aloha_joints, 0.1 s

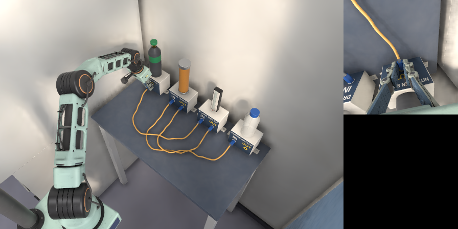R joints -34 57 -27 69 20 42 17, 709 186 51, 32 -5 -95, 16 99 0, 14. Torso joints 380. Base. Camera -62 -420 1167, 49 30 -82, 51 -86 0
[-0.586, 0.993, -0.475, 1.209, 0.352, 0.725, 0.302, 0.10, 0.380, 0.000, 0.000, 0.000]

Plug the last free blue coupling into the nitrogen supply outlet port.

[-0.589, 0.989, -0.475, 1.219, 0.352, 0.720, 0.302, 0.23, 0.381, 0.000, 0.000, 0.000]
